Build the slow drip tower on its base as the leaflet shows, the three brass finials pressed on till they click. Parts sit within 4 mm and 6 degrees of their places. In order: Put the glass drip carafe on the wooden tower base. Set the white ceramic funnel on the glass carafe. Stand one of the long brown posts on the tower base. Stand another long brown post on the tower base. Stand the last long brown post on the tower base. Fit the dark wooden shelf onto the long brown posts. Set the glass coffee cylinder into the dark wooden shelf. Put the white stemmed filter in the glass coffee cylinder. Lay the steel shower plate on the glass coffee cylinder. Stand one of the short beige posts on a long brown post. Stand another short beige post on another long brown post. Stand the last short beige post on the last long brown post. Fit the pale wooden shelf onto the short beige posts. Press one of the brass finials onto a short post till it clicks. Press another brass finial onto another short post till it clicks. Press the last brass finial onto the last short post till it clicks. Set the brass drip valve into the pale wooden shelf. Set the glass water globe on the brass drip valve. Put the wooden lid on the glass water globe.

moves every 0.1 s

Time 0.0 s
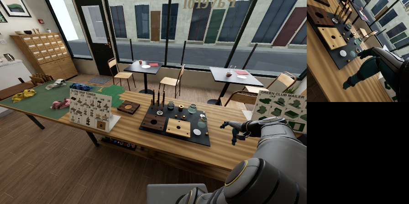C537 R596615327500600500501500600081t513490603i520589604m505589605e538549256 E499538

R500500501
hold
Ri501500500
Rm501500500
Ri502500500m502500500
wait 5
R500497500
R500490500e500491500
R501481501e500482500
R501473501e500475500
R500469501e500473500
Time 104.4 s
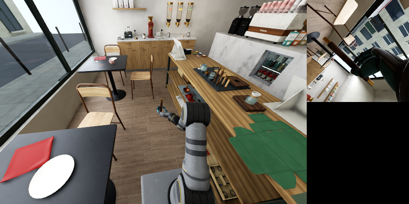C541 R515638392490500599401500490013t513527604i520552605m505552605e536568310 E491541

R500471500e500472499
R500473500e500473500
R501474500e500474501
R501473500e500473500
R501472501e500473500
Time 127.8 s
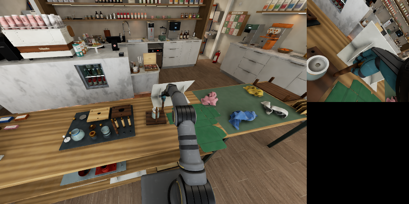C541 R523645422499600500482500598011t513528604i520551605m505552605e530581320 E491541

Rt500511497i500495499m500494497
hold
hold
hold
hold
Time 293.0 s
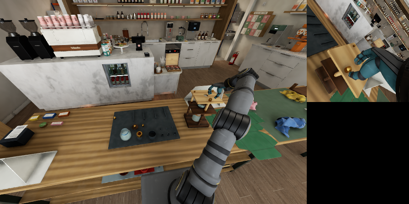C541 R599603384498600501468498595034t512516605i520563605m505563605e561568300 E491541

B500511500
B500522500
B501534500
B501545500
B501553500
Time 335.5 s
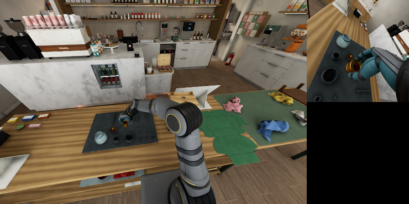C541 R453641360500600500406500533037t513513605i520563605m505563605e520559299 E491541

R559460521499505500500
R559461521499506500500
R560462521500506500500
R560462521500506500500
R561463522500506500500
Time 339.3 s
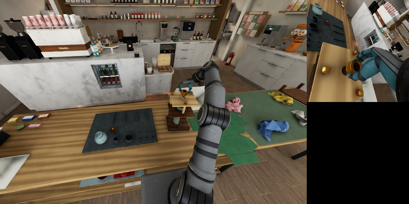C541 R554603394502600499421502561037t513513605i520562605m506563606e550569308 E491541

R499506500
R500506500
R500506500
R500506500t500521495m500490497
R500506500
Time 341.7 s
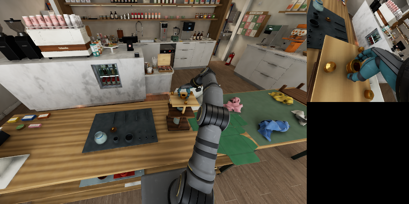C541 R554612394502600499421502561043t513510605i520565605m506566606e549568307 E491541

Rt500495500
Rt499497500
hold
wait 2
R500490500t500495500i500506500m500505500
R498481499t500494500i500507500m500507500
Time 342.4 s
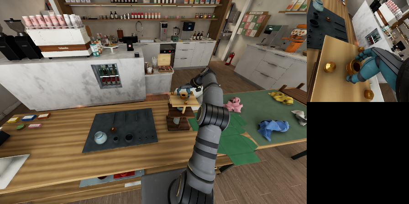C541 R553612394502600499421502561058t513504605i520574605m506574606e549568307 E491541

R490476497500499500500
R478478493500498500500
R462487488500496500500
R448496483500495500500
R438505481500494500500
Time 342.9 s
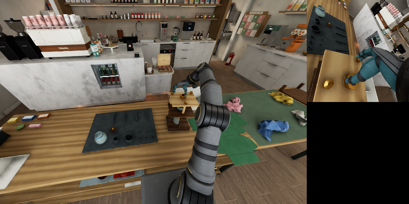C541 R543605391503600499419503558068t513499605i520579605m506580606e545563303 E491541

R434510479499493500500
R434514479499493501500
R434517479500493501500
R434519479500492501500
R434520479500492500500
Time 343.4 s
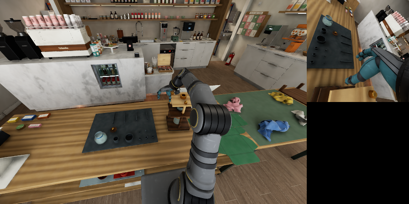C541 R515610383502600499413502550068t513499605i520579605m506580606e536556295 E491541

R434520479500492500500
R435521479500492501500
R435522479500492501500
R436522480500492501500
R436523480500492501500
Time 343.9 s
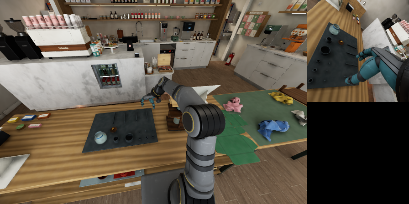C541 R488619375502600500408502539068t513499605i520579605m506580606e530555294 E491541

R436524480500492501500
R436524479500492501500
R436524479500492500500
R436524479500492500500
R436525480500492501500
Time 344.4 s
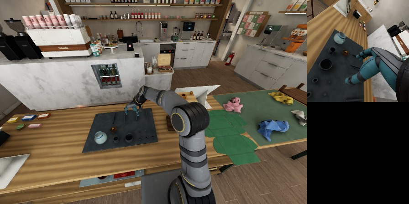C541 R461630367502600499404502528068t513499605i520579605m506580606e523558298 E491541

R437526481500492501500
R437526480500492501500
R437526480500492501500
R437526480501492501500
R438528480501493501500
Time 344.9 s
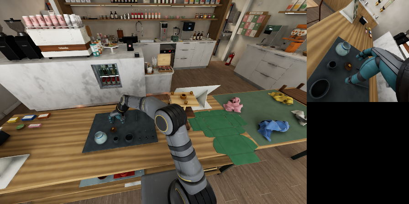C541 R434641360501600499401501517068t513499605i520579605m506580606e511567305 E491541

R438528480501493501500
R440529481500494501500
R443528482500494501500
R451526484500495501500
R460522487501496501500
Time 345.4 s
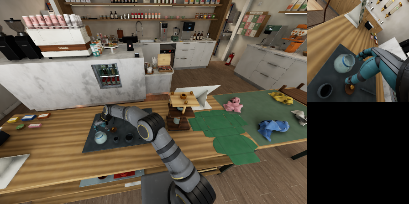C541 R409653352501600499400501508068t513499605i520579605m506580606e494583308 E491541

R473517491
R483513495501498501500
R492507498500499501500
hold
hold
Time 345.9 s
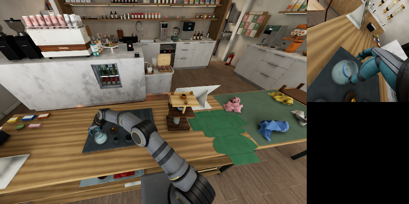C541 R401658350501600500400501505068t513499605i520579605m506580606e489591307 E491541

hold
hold
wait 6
R501506501
R501513502
R501518502
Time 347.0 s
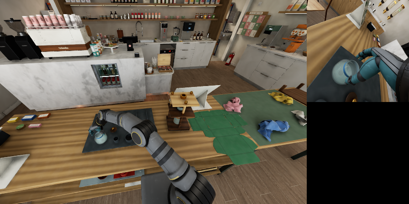C541 R401660350500600500400500505068t513499605i520579605m506580606e489592308 E491541

R501518502
R501513501
hold
hold
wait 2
Rt500504500i500495500m500496500
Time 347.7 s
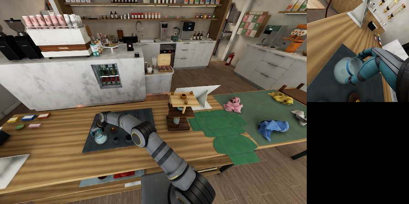C541 R401665351500600500400500505068t513499605i520579605m506580606e488594309 E491541

hold
Rt500504500i500495500m500496500
Rt500504500i500495500m500495500
Rt500504500i500495500
Rt500504500i500495500m500495500
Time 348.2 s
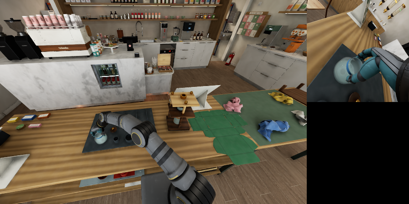C541 R401665351500600500400500505055t513505605i520571605m506573606e488594309 E491541

Rt500504500i500495500m500495500
Rt500504500i500495500m500494499
Rt500504500i499500500m500494499
Rt500501500i499500500m500499500
Rt500508500i499496500m500497500
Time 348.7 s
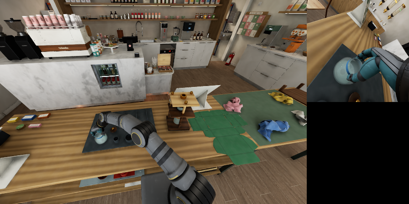C541 R401665351500600500400500505048t513507605i520568605m506568605e488594309 E491541

Rt501516498i500491499m499493498
Rt501522497i499489499m499490498
Rt501520497
Rt501521496i499488498m500488497
hold
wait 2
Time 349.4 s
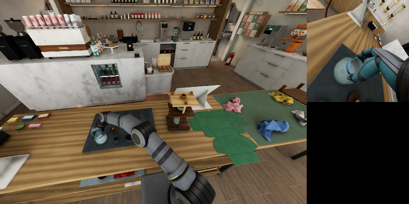C541 R401665351500600500400500505045t513509604i521566605m505567605e488594309 E491541

R501490500
R503480500
R512469503501502500500
R524464507500504500500
R538460512500507500500
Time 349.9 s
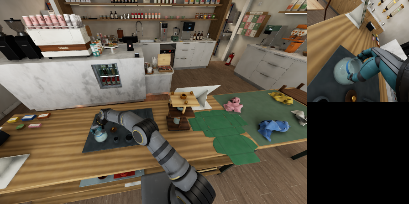C541 R404657351500600500400500507045t513509604i521566605m505567605e491588308 E491541

R548459515500509500500
R554459516500510500500
R557460517500510500500e536456487
R558461517500510500500
R559462518499511500500
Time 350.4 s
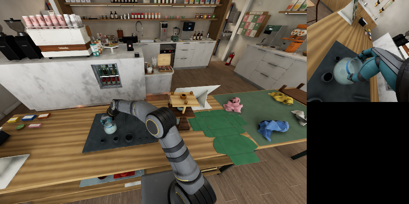C541 R425641357499600501402499520045t513509604i521566605m505567605e506569304 E491541

R560463518499511500500
R561464518499512499500
R561465518500512499500
R561465518500512499500
R560465519500512500500
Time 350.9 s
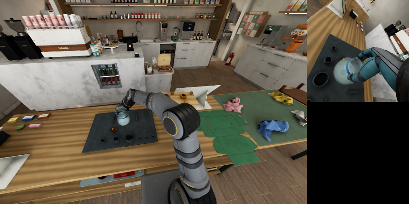C541 R450626364500600501407499537045t513509604i521566605m505567605e519558296 E491541

R560465519499512500500
R561466519499512500500
R561467518499512500500
R561467518500513500500
R561467519500513500500
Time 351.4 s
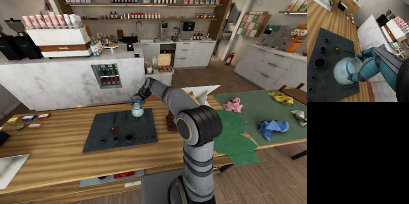C541 R475613371499600500415499552045t513509604i521566605m505567605e526553288 E491541

R561468519500513500500
R562469519500512499500
R562470519500512499500
R562470519500512499500
R562470519500512500500
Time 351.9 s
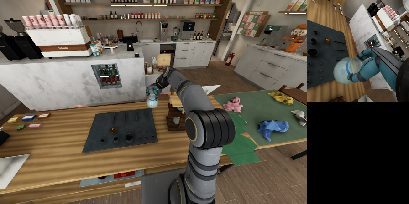C541 R500600379500600501425500567045t513509604i521566605m505567605e531551286 E491541

R563471519500512500500
R563472519500512500500t501522497m500490498
R563473520500512500500
R563474520500511500500
R564476520500510500500
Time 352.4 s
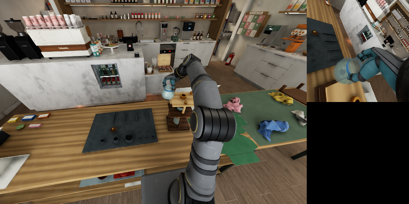C541 R526588386499600500438499578045t512509604i521566605m505567605e535554291 E491541

R563479519500510500500
R561483518500509500500
R553490516500508500500
R543497513500506500500
R528504509500505499500
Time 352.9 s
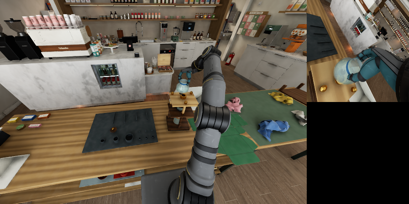C541 R550582393499600500448499585045t512509604i521566605m505567605e543562302 E491541

R516507505
R507506502
hold
hold
hold
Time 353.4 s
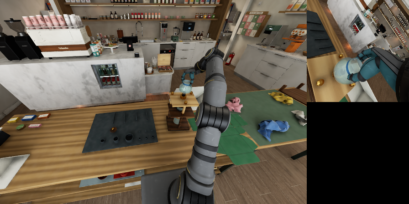C541 R554584394500600500450500587045t512509604i521566605m505567605e545563303 E491541

hold
hold
R500500500
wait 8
R500500500
R499503500
R499505500
R499506500
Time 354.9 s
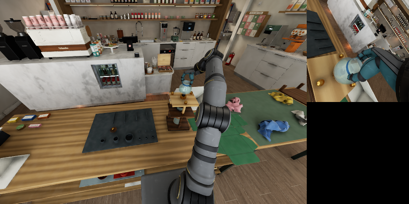C541 R554586394500600500450500587045t512509604i521566605m505567605e544562302 E491541

R500506500
R500506500
R500506501
R500506501
R500506501499500500500
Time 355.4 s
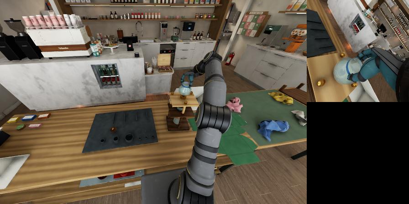C541 R554589394500600500450500587045t512509604i521566605m505567605e544561302 E491541

R499506501
R499507501499500499500
R499507501t503522496i498488498m501490498
R500505501
hold
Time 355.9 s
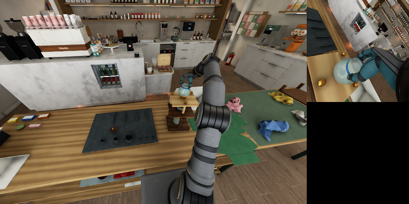C541 R553591394501600499450501587045t513509604i520566605m506567605e544561302 E491541

hold
R500501500t501517498i498491499m500492499
Rt500506500i499497500m500497500
R500501500499500500500t500499500i500501500m500501500
Rt500499500
Rt500499500i500502500m500502500
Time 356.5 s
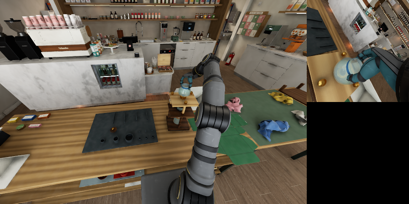C541 R553592394501600498450502587049t512507604i520568605m506569606e544562302 E491541

Rt500498500i500502500m500502500
Rt501495500i500506500m500506500
Rt500493500i500509500m500508500
Rt500496500i500507500
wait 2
Rm499500500
